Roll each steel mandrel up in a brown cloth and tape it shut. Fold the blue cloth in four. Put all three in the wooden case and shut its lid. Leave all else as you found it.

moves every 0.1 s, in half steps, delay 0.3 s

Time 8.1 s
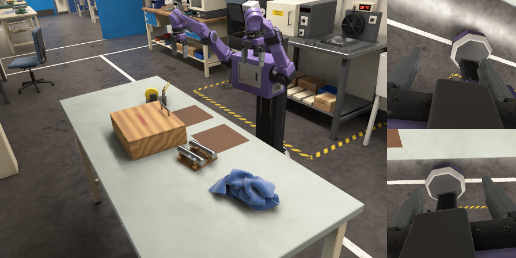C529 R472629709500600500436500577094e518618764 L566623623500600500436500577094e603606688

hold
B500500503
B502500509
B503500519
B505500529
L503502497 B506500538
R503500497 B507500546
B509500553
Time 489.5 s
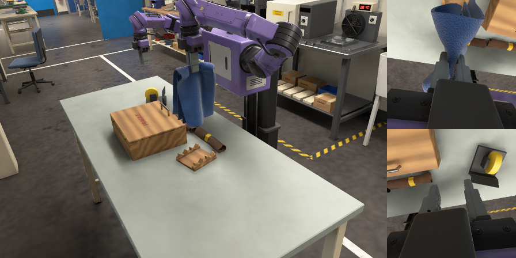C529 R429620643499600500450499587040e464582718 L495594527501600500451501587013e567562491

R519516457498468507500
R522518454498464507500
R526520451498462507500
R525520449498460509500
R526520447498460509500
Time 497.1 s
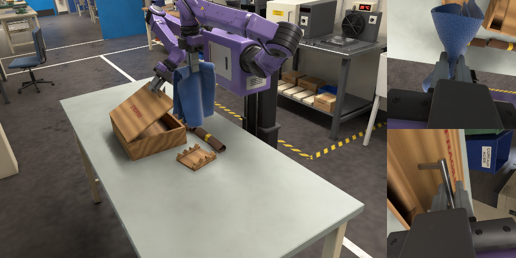C529 R440633589434569470439427468015e447566678 L495594527501600500451500587013e567562491

R490488495
hold
R498498499500500500500
R498498499
hold
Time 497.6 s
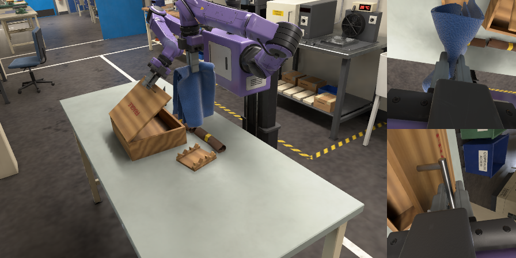C529 R436628587434568468440427468015e447566681 L495594527501600500451501587013e567562491

hold
R493494496
R488490493499498498500
R480484489499498496500
R475480486500496494500
R470474484500498494500
R463470481502498493500
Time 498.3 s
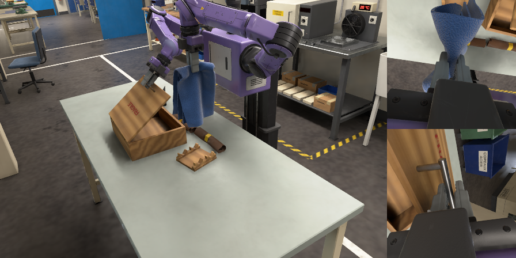C529 R435627586435569467439427468015e447567681 L495594527501600500451501587013e567562491

R456466477502498491500
R451466473503498489500e495504491
R448466471504498486500e494504485
R446470470508498483500e491502477
R443472468509498481500e491500469
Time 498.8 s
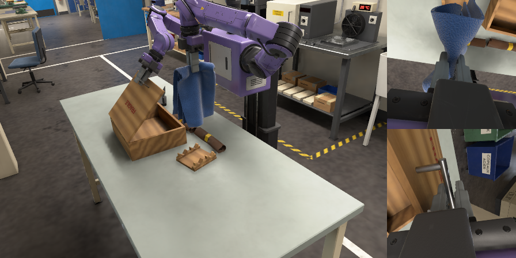C529 R427621582440573467435432466015e447566681 L495594527501600500451501587013e567562491

R441474467509498479500e491500461
R439478468510498478500e491502455
R439482468510498476500e491504446
R439486468510500476500e489508441
R439490468510500476500
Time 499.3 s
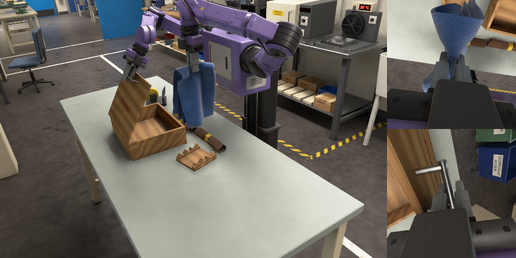C529 R415615575452583472427444461015e445567674 L495594527501600500451501587013e567562491

R443494468510500478500
R446496472509498479500
R451498473507498481500
R456500475507500481500
R460502478508500483500
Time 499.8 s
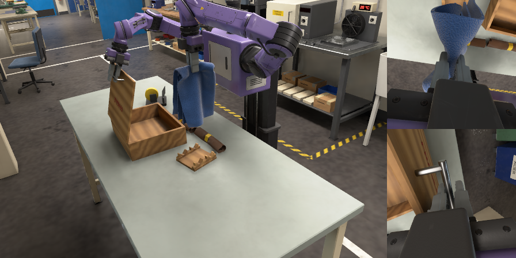C529 R402613568468592479418462457015e444568660 L495594527501600500451501587013e567562491

R465504481506500486500
R471504485505500488500
R476504488504500491500
R481502491502500493500
R488502493
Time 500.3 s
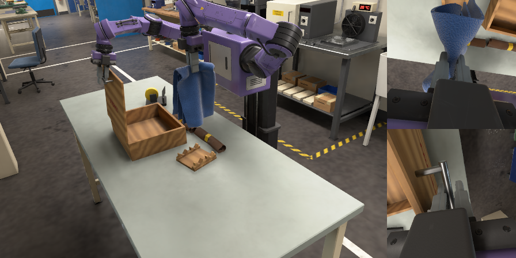C529 R394613564480597484414475455014e445572646 L495594527501600500451501587013e567562491

R493502496501500498500
hold
hold
hold
hold
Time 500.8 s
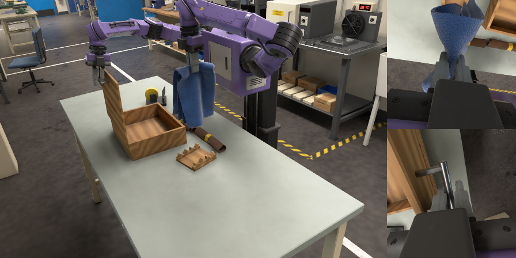C529 R392614562484598485413479455014e446574640 L495594527501600500451501587013e567562491

hold
hold
R498500501
hold
hold
hold
R498500501500500500511
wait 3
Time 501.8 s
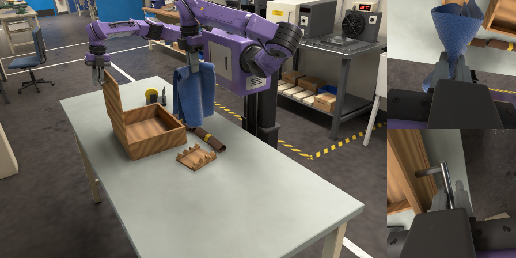C529 R391614562484598485413479455019e446574640 L495594527501600500451500587013e567562491

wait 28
R502492501
R503486503
R505480503
R505478505
R505474503
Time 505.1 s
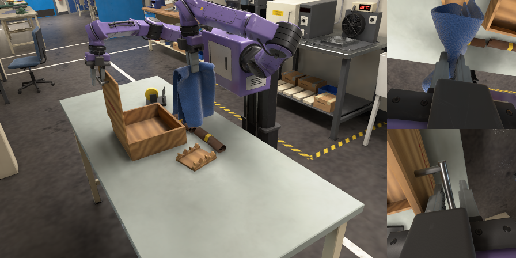C529 R391613562484598485413479455025e446573640 L495594527501600500451501587013e567562491

R504472505
R504470505501500502500
R504466505e505494503
R505460505497500505500
R505454505496500507500
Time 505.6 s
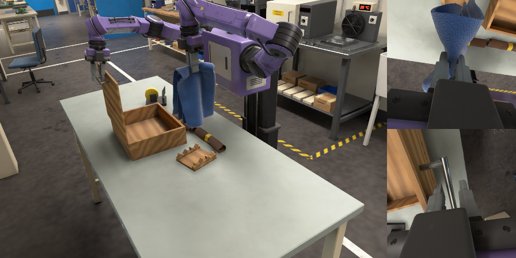C529 R392607563484598485413479455025e447571640 L495594527501600500451501587013e567562491

R506452507495500510500
R511452509495500510500
R521452517493500512500
R534456526493500512500
R549464534493500512500
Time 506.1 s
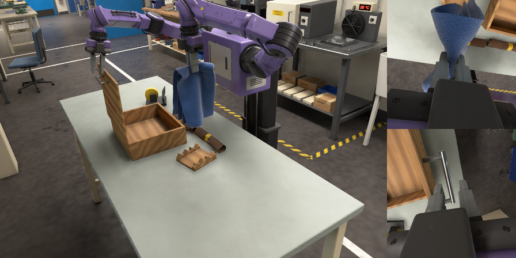C529 R393598564478596483415473455025e448567643 L495594527501600500451500587013e567562491

R560474541495498512503e500476587
R568488547498498507500e500484581
R570502549502498499503
R575514551507498494500
R578524555510498491503
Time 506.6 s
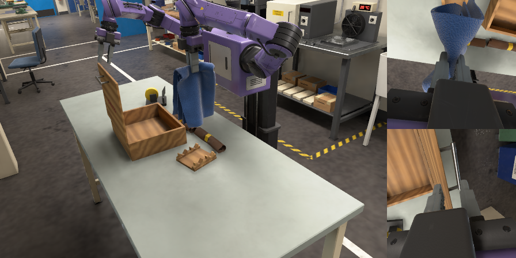C529 R404591571469593478418463456028e448561660 L495594527501600500451500587013e567562491

R583532557510498491500
R585538559510498491503e508500558
R587544558510498491500e507504554
R585548557510498491503e508506550
R583552551509498489500e507508546
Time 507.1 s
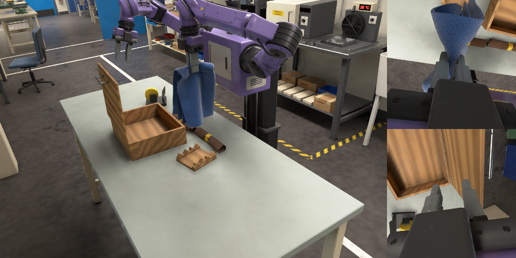C529 R420596583473595483417468453037e450559674 L495594527501600500451500587013e567562491

R580558546507498490500
R581564543507498490500
R580572542507500490506
R577580538507500490500
R574584535505500490500e493524521
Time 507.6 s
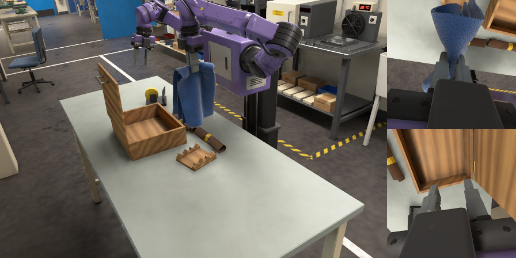C529 R438607594479597487416476451040e451561684 L495594527501600500451500587013e567562491

R571586532505498490500e490526515
R568588528506498492506e488526508
R562588526506498492500
R559586523504500493500
R552582521504500493500
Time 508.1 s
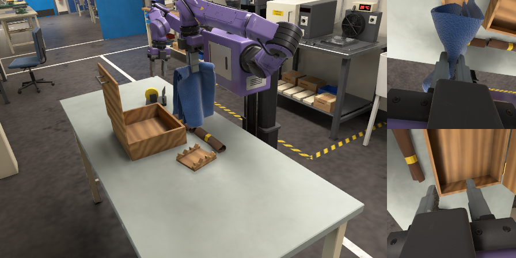C529 R454625601485599491415483449052e450565689 L495594527501600500451501587013e567562491

R547578518504498493500
R540572516504498493500e482526487
R537570514504498493500e482528487
R533566513504500493500e483528484
R529562513e485526484
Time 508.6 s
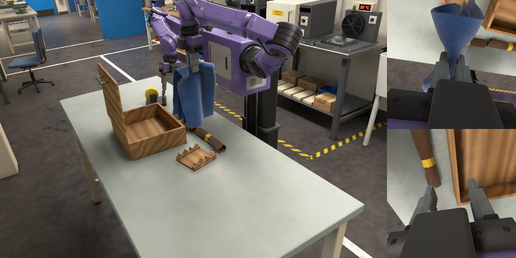C529 R465643605490599495415489448052e447570687 L495594527501600500451501587013e567562491

R526558509503500495500
R523554508503500495500
R519550507503500495500
R516546506503500495500
R514542504
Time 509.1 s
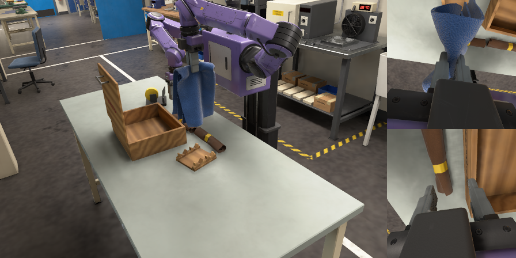C529 R471656608495600497415494448052e444575683 L495594527501600500451501587013e567562491

R512538505501500496500
R510532505
R509530504501500498500e491522492
R509526504501500498500
R507524502
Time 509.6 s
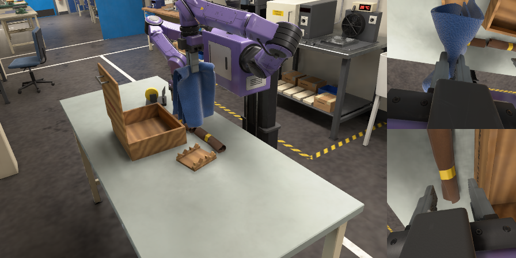C529 R474665609498600499415498448052e442579680 L495594527501600500451500587013e567562491

R507522502
R504520501501500498500
R504514501
hold
hold
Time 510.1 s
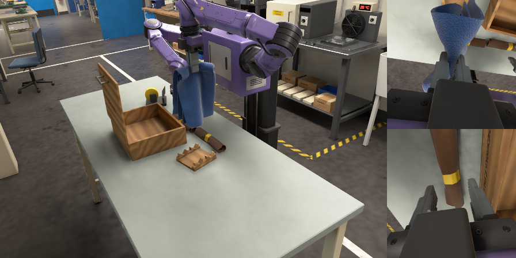C529 R475670609499600500415499448052e440582678 L495594527501600500451501587013e567562491

hold
L498500501
L496500501
L492500500
L490500501
L488500501
L486500502
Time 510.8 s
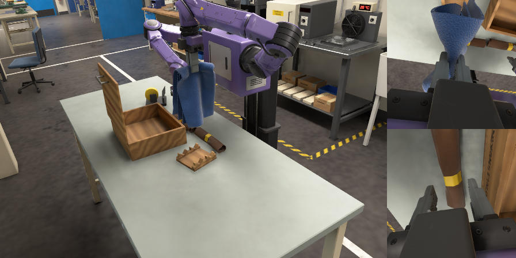C529 R475671609500600500415500448052e440583678 L495594527501600500451501587013e567562491

L482500503502500501500
L478500502
L471500502
L466502504
L460502507503500503500
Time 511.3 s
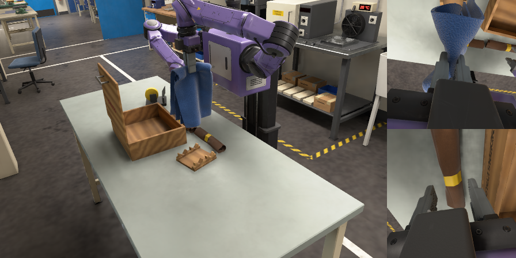C529 R475671609500600500415500448052e440583678 L492594527501600500451500587013e564561492

L455502509
L449502510503500503500
L443504512503500503500e450498508
L438504516503500503500
L435506521505500505500
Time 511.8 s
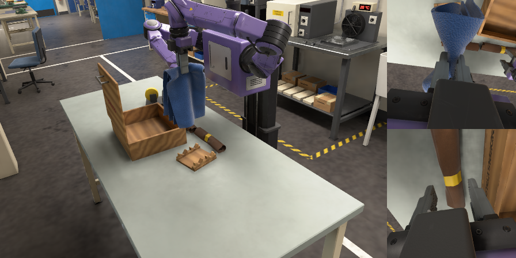C529 R475671609500600500415500448052e440583678 L484594528500600502452498588013e557559494

L432506526
L432508532505500505500
L430508539505500505500
L430510547508500506500e438506524
L428510554508500506500e435508527
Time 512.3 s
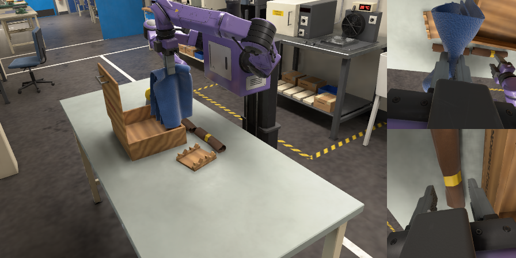C529 R475671609500600500415500448052e440583677 L470596532498600504452496588013e545558497

L428512560508500506500e434510531
L426514567508500506500
L425516571510500505500
L426516577510500507500
L427516581510500507500e435514548
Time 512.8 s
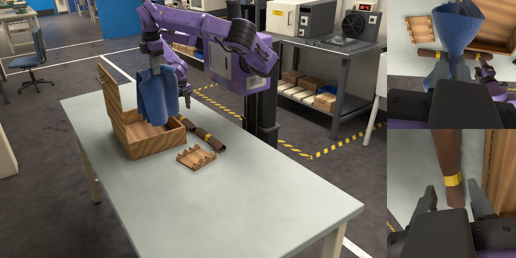C529 R475671609500600500415500448052e440583677 L455598543496600509453490588013e530559504

L432518584510500507500e437518549
L437518587510500507500e441520550
L442516587510500507500e448518550
L446514586510498507500e452518551
L449514585512498507500
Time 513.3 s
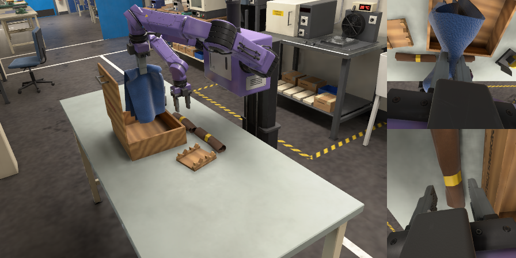C529 R475671609500600500415500448052e440583677 L439602559493599515454484587013e516562515

L453514582512500507500
L454514578513500509500
L456512573510500507500
L459514568510500507500
L462512565508500506500e472524548
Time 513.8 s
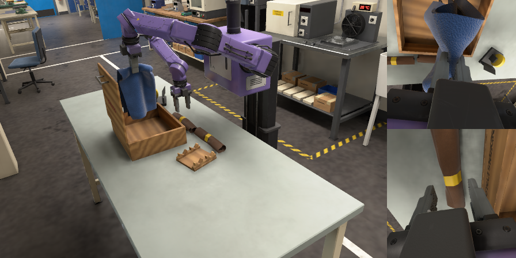C529 R475671609500600500415500448052e440583677 L428605577489597522454475585013e507565527

L465514558508500506500
L469514552508498506500
L472512548508498506500
L477512542507500504500
L481512537
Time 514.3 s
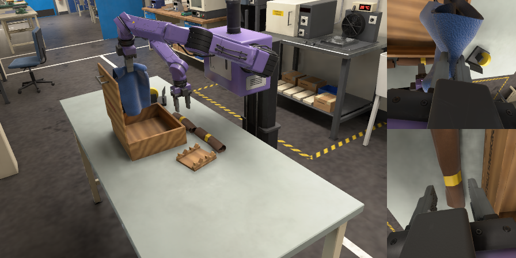C529 R475671609500600500415500448052e440583677 L420608591486595527455469584013e501570538

L485512534505500503500
L485510529
L488508524505500503500
L491506519
L492504515503500503500
